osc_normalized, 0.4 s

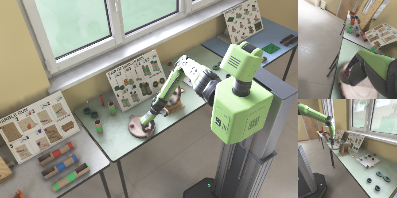R 212 -501 47, -1 6 -100, 98 -20 -2, 11, tips 15 28 125, 15 64 126, 7 44 66, -10 42 59. Base. Camera 760 536 1480, -34 -63 -70, -85 53 -6

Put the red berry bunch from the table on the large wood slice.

[0.001, 0.007, -0.057, -0.017, -0.037, -0.055, 1.00, 0.000, 0.000, 0.000, 0.000, 0.000, 0.000, 0.000, 0.000, 0.000, 0.000, 0.000, 0.000, 0.000, 0.000, 0.000]
